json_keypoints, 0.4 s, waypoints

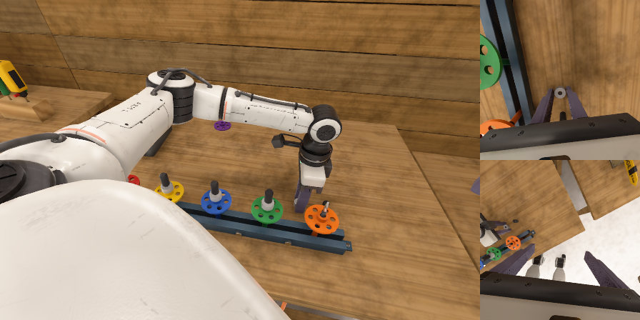R 503 -70 293, 0 0 -100, 0 -100 0, 128. L 501 241 13, 0 0 -100, 77 63 0, 33. Base. Head 49 42. Camera 125 63 516, 49 56 -67, 75 -66 0
{"right": {"points": [503.2, -69.8, 412.7, 503.4, 4.3, 292.8, 503.4, -143.7, 292.7]}, "left": {"points": [501.0, 241.0, 133.1, 521.6, 258.1, 13.1, 480.5, 224.4, 13.1]}, "base": [0.0, 0.0, 0.000], "head": [0.854, 0.733]}

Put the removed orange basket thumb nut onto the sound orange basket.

{"right": {"points": [503.3, -69.9, 412.7, 503.4, 4.2, 292.8, 503.4, -143.8, 292.7]}, "left": {"points": [501.1, 240.9, 148.1, 508.0, 248.4, 28.1, 494.0, 234.0, 28.1]}}
